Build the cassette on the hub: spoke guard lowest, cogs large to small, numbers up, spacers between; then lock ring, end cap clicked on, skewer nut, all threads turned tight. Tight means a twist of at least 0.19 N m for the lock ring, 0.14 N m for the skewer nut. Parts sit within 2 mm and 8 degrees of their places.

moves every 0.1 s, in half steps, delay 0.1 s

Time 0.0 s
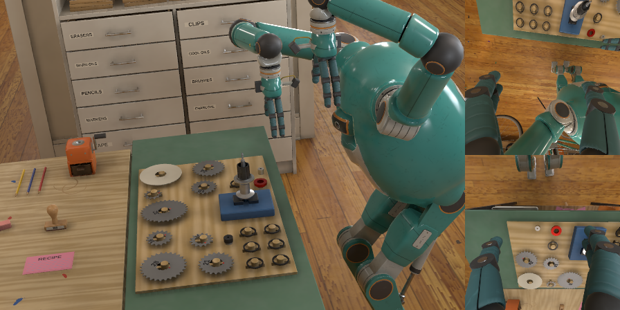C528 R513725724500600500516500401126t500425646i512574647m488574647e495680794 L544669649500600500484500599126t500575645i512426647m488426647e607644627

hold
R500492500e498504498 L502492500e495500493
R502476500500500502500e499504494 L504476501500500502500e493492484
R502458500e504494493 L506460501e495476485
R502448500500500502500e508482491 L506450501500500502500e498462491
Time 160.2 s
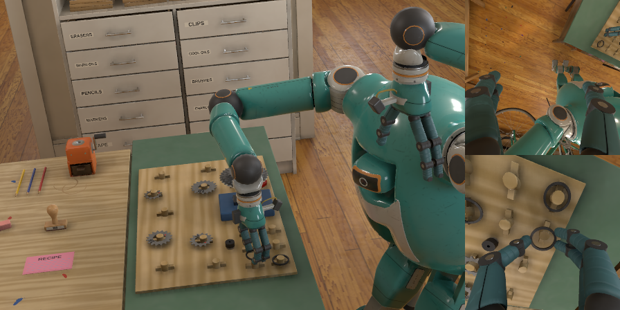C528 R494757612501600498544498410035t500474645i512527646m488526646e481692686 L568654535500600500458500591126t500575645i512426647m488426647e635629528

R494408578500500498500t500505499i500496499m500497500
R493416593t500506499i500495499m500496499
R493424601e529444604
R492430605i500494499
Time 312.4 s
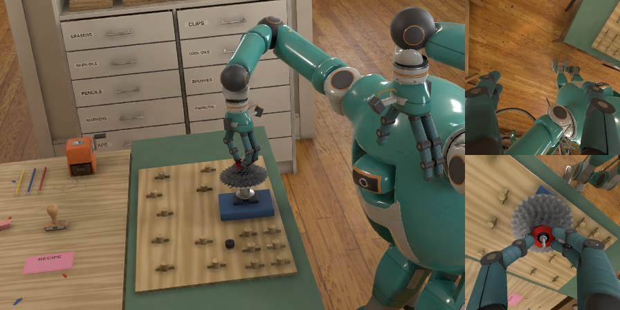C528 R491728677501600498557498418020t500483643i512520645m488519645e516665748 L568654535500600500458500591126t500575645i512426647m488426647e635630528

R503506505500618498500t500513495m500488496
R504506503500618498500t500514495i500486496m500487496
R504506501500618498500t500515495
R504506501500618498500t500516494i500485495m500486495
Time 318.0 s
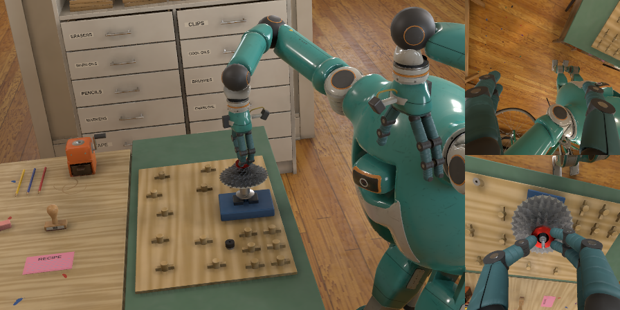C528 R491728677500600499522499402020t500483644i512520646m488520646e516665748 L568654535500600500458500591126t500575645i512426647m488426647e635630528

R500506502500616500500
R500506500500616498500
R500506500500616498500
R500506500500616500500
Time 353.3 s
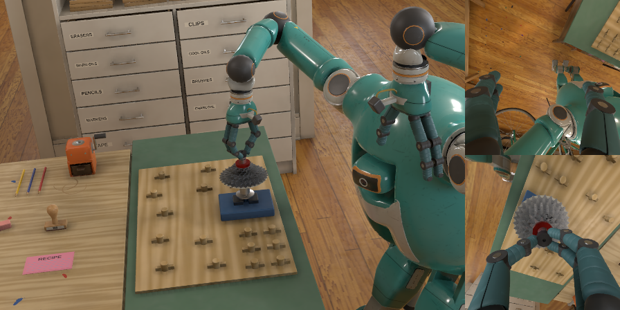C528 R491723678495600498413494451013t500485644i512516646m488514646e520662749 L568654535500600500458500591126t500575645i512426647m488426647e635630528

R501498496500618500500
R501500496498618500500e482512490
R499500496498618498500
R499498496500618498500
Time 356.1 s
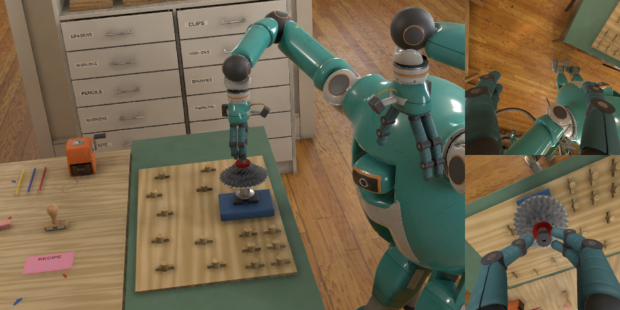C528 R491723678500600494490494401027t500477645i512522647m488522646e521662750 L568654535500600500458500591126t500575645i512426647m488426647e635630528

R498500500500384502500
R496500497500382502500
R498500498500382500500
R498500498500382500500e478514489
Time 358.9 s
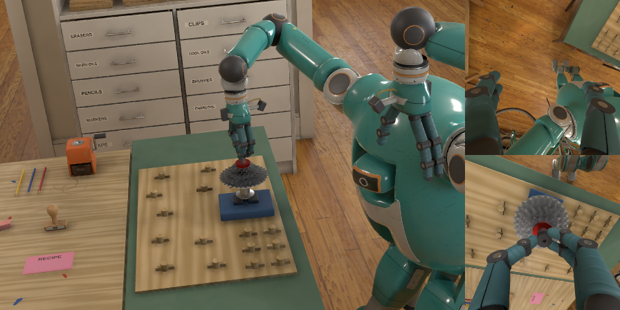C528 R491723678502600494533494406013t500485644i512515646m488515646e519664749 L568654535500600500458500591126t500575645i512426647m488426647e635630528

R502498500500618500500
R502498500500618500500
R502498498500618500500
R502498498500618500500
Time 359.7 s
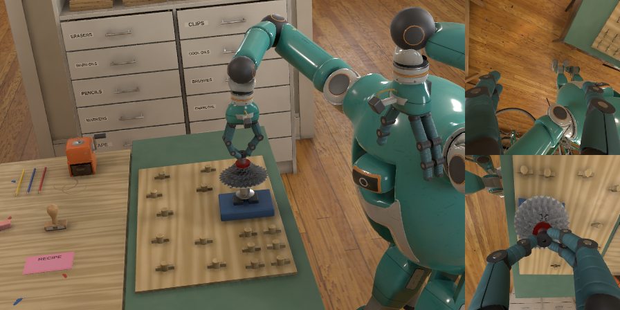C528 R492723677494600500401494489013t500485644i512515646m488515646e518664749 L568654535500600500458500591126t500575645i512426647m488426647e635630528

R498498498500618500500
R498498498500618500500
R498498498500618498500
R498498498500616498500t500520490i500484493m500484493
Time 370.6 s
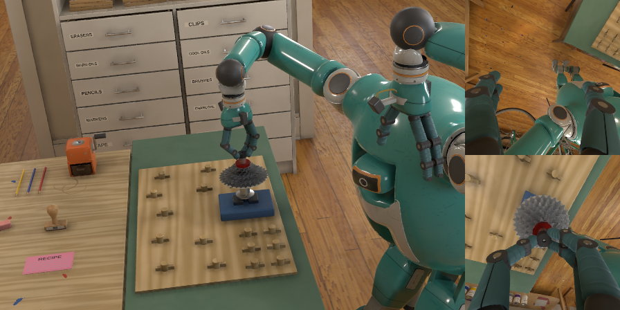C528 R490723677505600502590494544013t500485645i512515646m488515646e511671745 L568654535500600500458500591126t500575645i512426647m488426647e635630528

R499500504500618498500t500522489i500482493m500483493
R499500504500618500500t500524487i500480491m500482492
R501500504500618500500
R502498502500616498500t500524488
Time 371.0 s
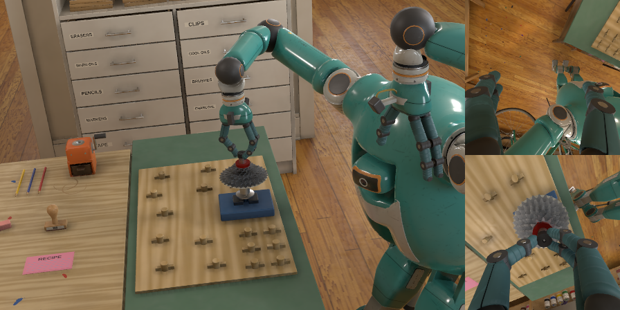C528 R490724677505600497590494457013t500485644i512515646m488515646e515667748 L568654535500600500458500591126t500575645i512426647m488426647e635630528

R502498502500616498500m500481492
R504498503500618500500
R504498501500618500500
R502498500500618498500
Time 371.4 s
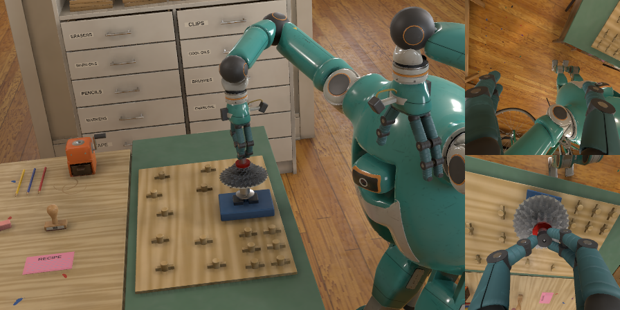C528 R491724678501600494522494403012t500485644i512515646m488515646e519663749 L568654535500600500458500591126t500575645i512426647m488426647e635630528

R502498500500618498500
R502498498500618500500
R502498498500618500500
R502498498500618500500
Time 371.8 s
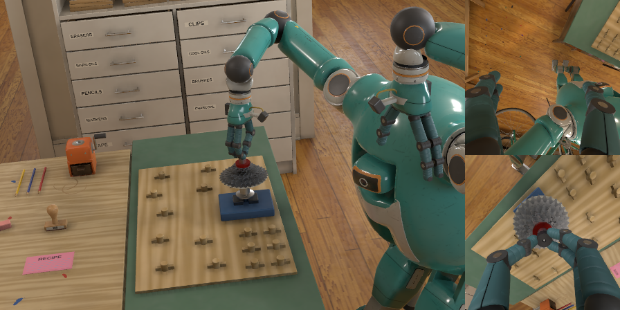C528 R491724678496600496438494422012t500485645i512515646m488514646e521662750 L568654535500600500458500591126t500575645i512426647m488426647e635630528

R500498498500618498500
R501498496500618498500
R501498496500618500500e481512492
R501500496500618500500
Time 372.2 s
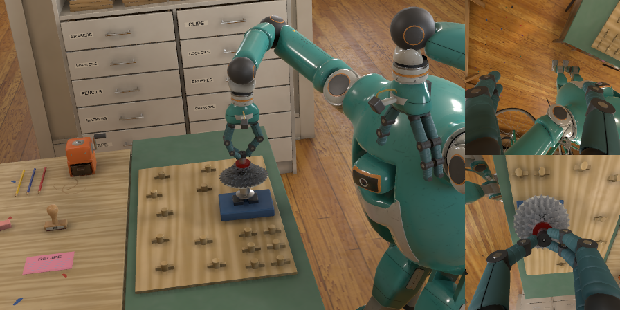C528 R492724677494600500400494500012t500485645i512515646m488514646e517665749 L568654535500600500458500591126t500575645i512426647m488426647e635630528

R499500496500618500500
R498498498500618500500
R498500498500618500500
R498500498500608498500t500515494i500487496m500489496
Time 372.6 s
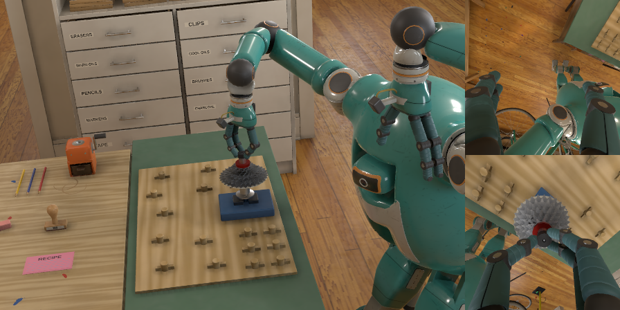C528 R491724677496600505438494578012t500485645i512515646m488514646e513668746 L568654535500600500458500591126t500575645i512426647m488426647e635630528

R498498500500580498500t500503499i500498499m500498499
R498500500500552500500t500499500i500501500m500501500
R500500500500524500500t500498500i500502500m500502500
R500500500500506500500t500497500i500503500m500503500
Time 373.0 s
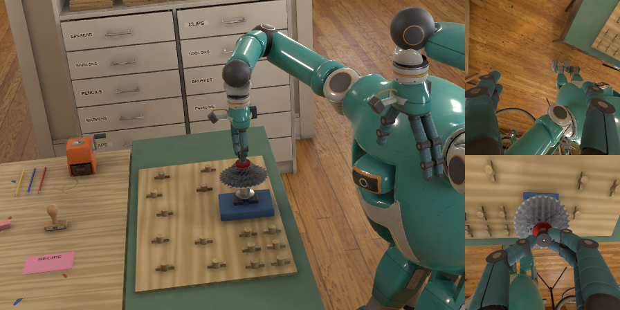C528 R491724677499600506486494599016t500483645i512517646m488516646e511670745 L568654535500600500458500591126t500575645i512426647m488426647e635630528

Rt500496500i500505500m500505500
Rt500495500i500505500m500505500
R502500500500488500500
R502500500500448500500
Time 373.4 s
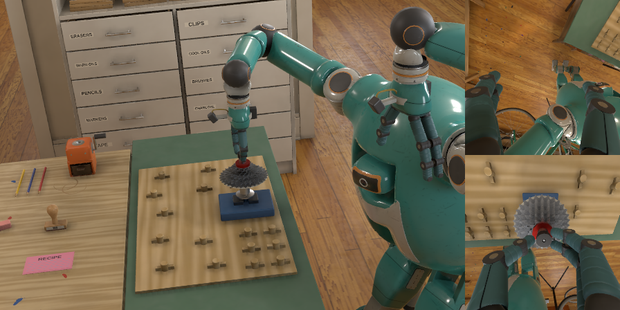C528 R491724677499600506486494599026t500478645i512521647m488521646e510670745 L568654535500600500458500591126t500575645i512426647m488426647e635630528

R502500500500410502500
R502500502500394502500
R502500502500392500500
R502500502500392500500
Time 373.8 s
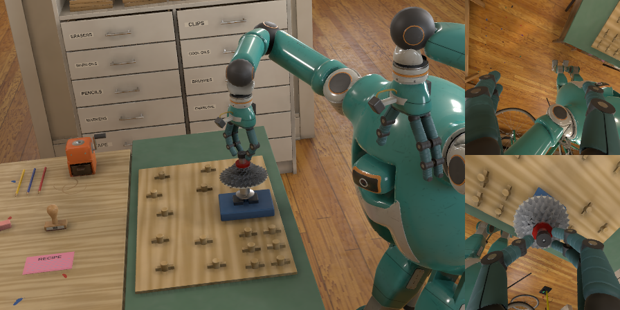C528 R491724677495600504428494569028t500477645i512522647m488522646e512669746 L568654535500600500458500591126t500575645i512426647m488426647e635630528

R501498504500392500500
R501498504498392500500
R499500504500390500500
R498500502500390502500
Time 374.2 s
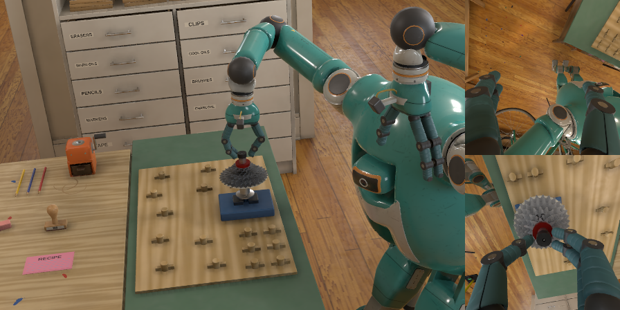C528 R492723678494600500400494494028t500477645i512522647m488522646e517665748 L568654535500600500458500591126t500575645i512426647m488426647e635630528

R498500502500392500500
R497500504500392500500
R498500502500392500500
R498500502500392502500
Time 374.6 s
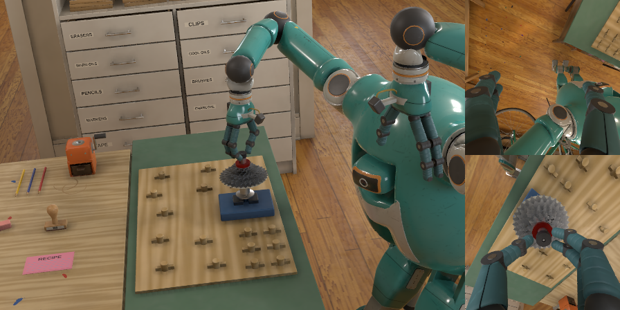C528 R491724678497600496438494422028t500477645i512522647m488522646e520662749 L568654535500600500458500591126t500575645i512426647m488426647e635630528

R498500502500390502500
R498500502500390500500
R496500499500392500500
R496500497500392500500
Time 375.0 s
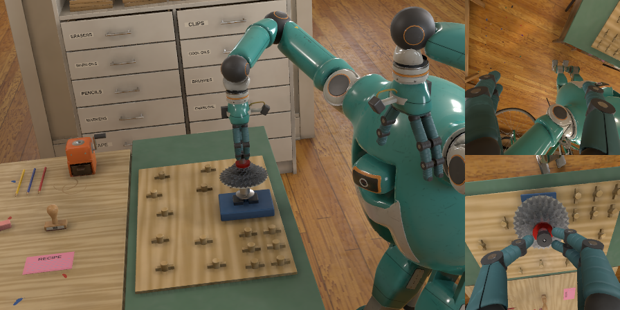C528 R491723678501600494516494401028t500477645i512522647m488522646e520662749 L568654535500600500458500591126t500575645i512426647m488426647e635630528

R498500498500390500500
R498502498500390502500e483512492
R498502498500392502500
R498498498500392502500
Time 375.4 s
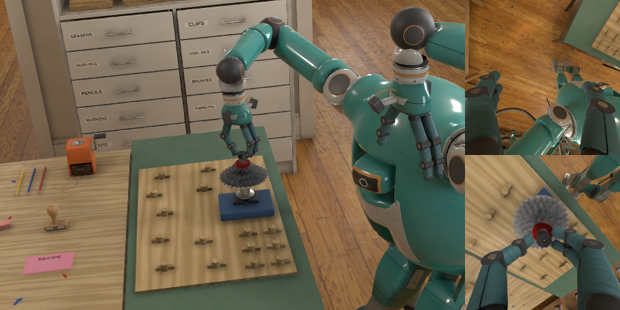C528 R490724677505600497584494445028t500477645i512522647m488522646e517666748 L568654535500600500458500591126t500575645i512426647m488426647e635630528

R500500498500392500500
R501500496500392500500
R501502496500396500500t500505500i500495500m500496500
R500500498500418502500i500490500m500490500
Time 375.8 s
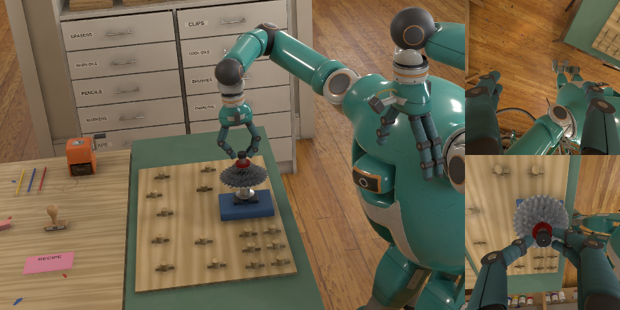C528 R490723677506600501597494524028t500477645i512522647m488522646e512669746 L568654535500600500458500591126t500575645i512426647m488426647e635630528

R500500498500446502500i500495500m500496500
R500500498500472500500t500505500i500495500m500495500
R500500500t500501499i500498499m500499499e499494496
Rt500511496i500490496m500491497
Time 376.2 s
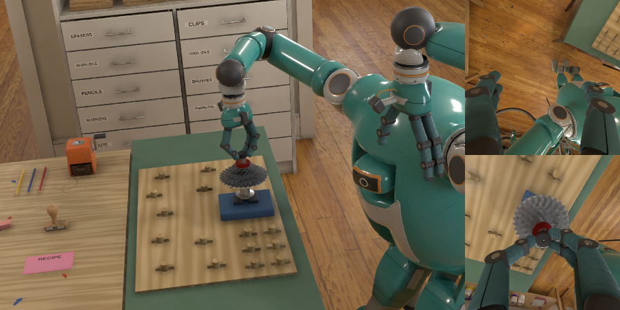C528 R490724677505600503582494557018t500482646i512517647m488517647e510671745 L568654535500600500458500591126t500575645i512426647m488426647e635630528

Rt500520491i500482493m500484494
Rt500525487i500478490m500480491
R500500500500512500500t500524488i500479491m500481492
R498500502500552500500t500524488i500479491m500481492
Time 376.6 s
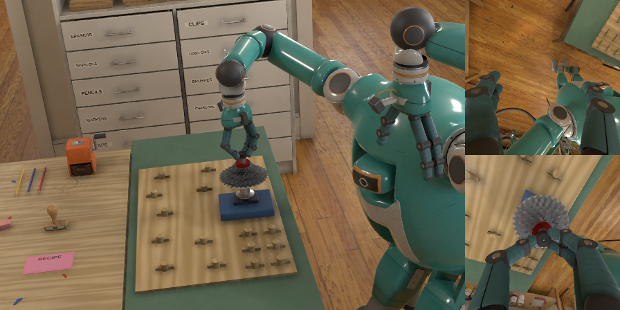C528 R490724677505600503583494555014t500484645i512516646m488515646e511670745 L568654535500600500458500591126t500575645i512426647m488426647e635630528

R497498504500592500500t500521490i500481492m500483493
R499498504500610500500t500516493i500484494m500487495
R499500504500612500500t500519491i500482493m500485494
R499498504500612498500t500522490i500480492m500483493
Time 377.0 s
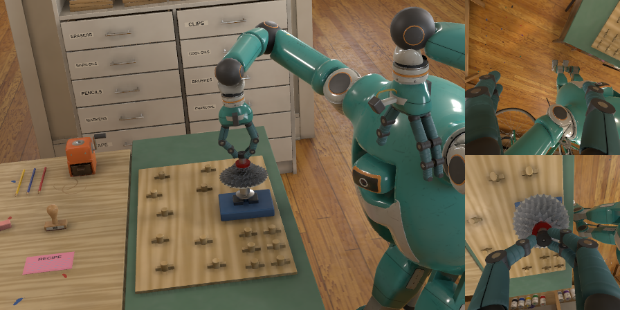C528 R490724677506600499599494490015t500484645i512516646m488515646e513668747 L568654535500600500458500591126t500575645i512426647m488426647e635630528

R501498504500612498500t500524488i500478491m500481492
R501500504500612500500
R501498504502612500500
R504498503500612498500
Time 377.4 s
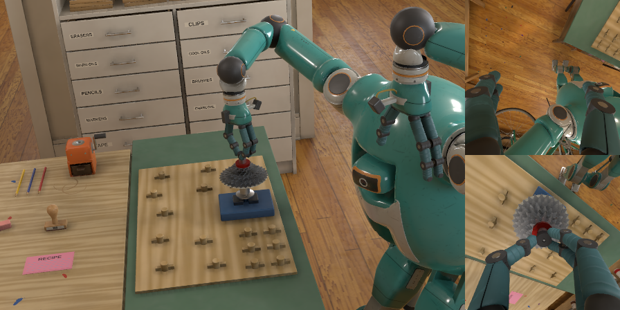C528 R490724678503600495558494418014t500484645i512516647m488515646e518665749 L568654535500600500458500591126t500575645i512426647m488426647e635630528

R504498503500612498500
R504498503500612500500
R504498501500612500500
R504498499500614498500
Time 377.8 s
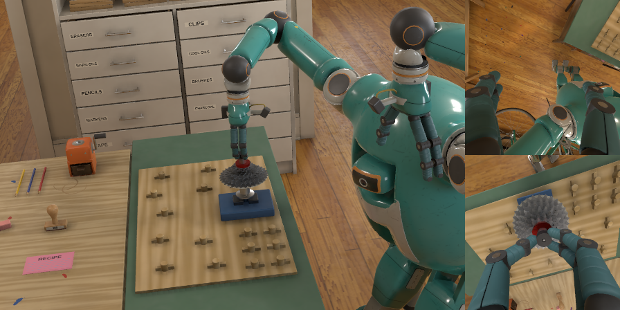C528 R491724678498600494476494403014t500484644i512516647m488515646e521662750 L568654535500600500458500591126t500575645i512426647m488426647e635630528

R504498499500612498500
R502498498500612500500
R503498496500612500500
R503498496500612498500
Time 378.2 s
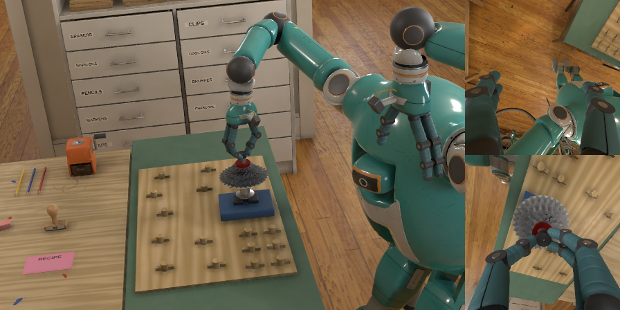C528 R491724678495600498411494455014t500484645i512516647m488514646e520663749 L568654535500600500458500591126t500575645i512426647m488426647e635630528

R501498496500608498500
R501498496500584500500t500521490i500481491m500483493
R500498498500556500500t500516493i500486494m500487495
R502500500500530500500t500518492i500485494m500484494
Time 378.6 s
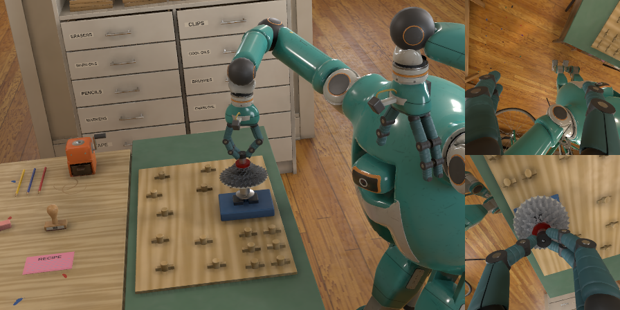C528 R491724677494600502403494523013t500484644i512513646m488515646e516667748 L568654535500600500458500591126t500575645i512426647m488426647e635630528

Rt500521490i500484493m500482492
R502498502t500523488i500482492m500479491
hold
Rt500516492i500487494m500485494
R500500502t500505499i500496499m500496499
R500502500t500499500i500501500m500501500
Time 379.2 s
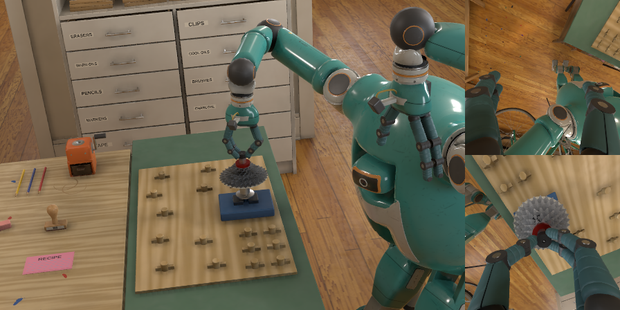C528 R491724677494600502405494531013t500484644i512513646m488515646e515667747 L568654535500600500458500591126t500575645i512426647m488426647e635630528

Rt500498500i500503500m500502500e502490498
Rt500497500i500504500m500503500
Rt500496500i500505500m500504500
Rt500492500i500510500m500508500
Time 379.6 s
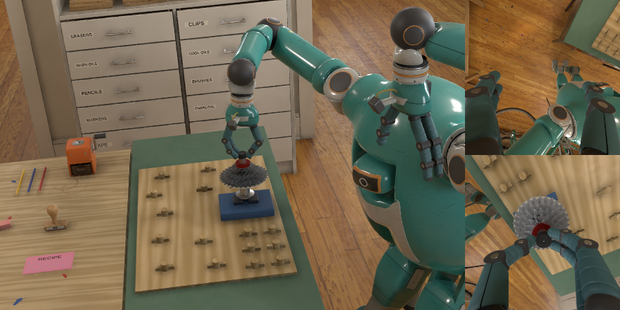C528 R491724677494600502405494531019t500481645i512517646m488518647e515666747 L568654535500600500458500591126t500575645i512426647m488426647e635630528

R500498500t500497500i500506500m500503500
R500486500t500490501i500511500m500509500
R498470500t500484501i500516500m500516500
R497444504t500481500i500519500m500519500
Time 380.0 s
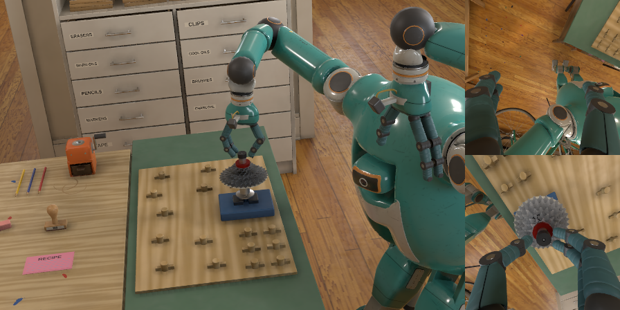C528 R491722677494600502405494531036t500473645i512526647m488526647e515666747 L568654535500600500458500591126t500575645i512426647m488426647e635630528

R498420508499500496500t500486500i500514500
R497412526497500493500
R494416546497500493500
R494436550499500494500
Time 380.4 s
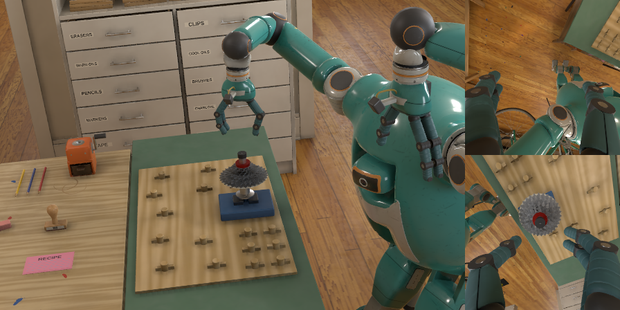C528 R491705681497600500405497531068t500457646i512542647m488542647e518663748 L568654535500600500458500591126t500575645i512426647m488426647e635630528

R496460540
R496480528500500498500
R497490516
R498496508
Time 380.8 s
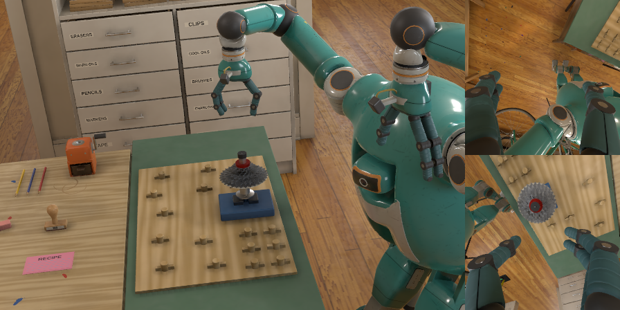C528 R490697689500600500405500531069t500456646i512543647m488543647e526658751 L568654535500600500458500591126t500575645i512426647m488426647e635630528

hold
hold
hold
hold
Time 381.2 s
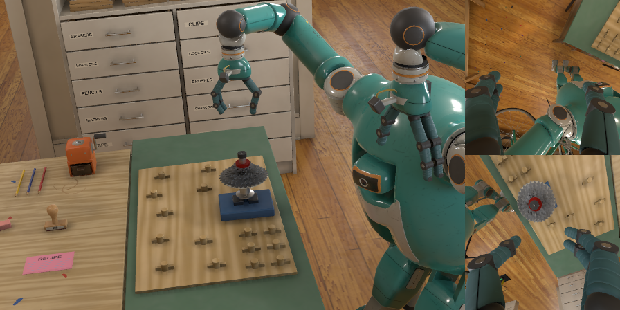C528 R490696689500600500405500531069t500456646i512543647m488543647e527657751 L568654535500600500458500591126t500575645i512426647m488426647e635630528

hold
hold
hold
hold
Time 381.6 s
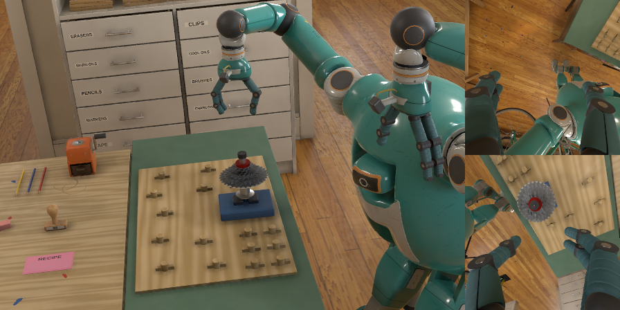C528 R490696689500600500405500531069t500456646i512543647m488543647e526657751 L568654535500600500458500591126t500575645i512426647m488426647e635630528

hold
hold
hold
hold
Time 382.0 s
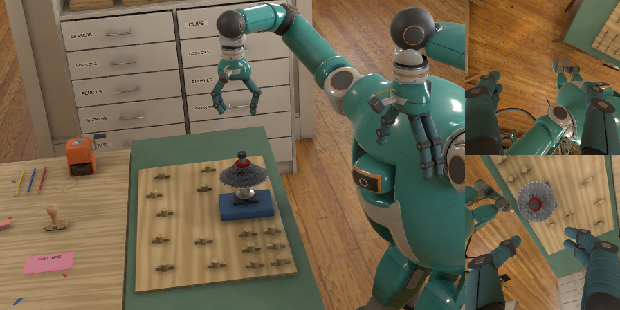C528 R490696689500600500405500531069t500456646i512543647m488543647e526657751 L568654535500600500458500591126t500575645i512426647m488426647e635630528

done
